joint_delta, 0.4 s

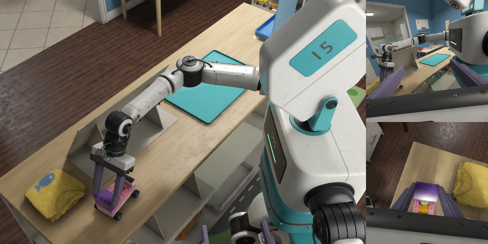R joints 90 17 -93 66 -85 61 -9, 629 -9 90, 25 37 -90, 83 -55 0, 63. L joints -7 46 39 123 -38 89 -47, 281 224 303, 5 -100 -7, -100 -5 0, 128. Torso joints 330. Base. Camera 422 625 1099, -4 -68 -73, -100 5 0

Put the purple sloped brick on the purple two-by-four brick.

R500499500499500500500515 B500500500
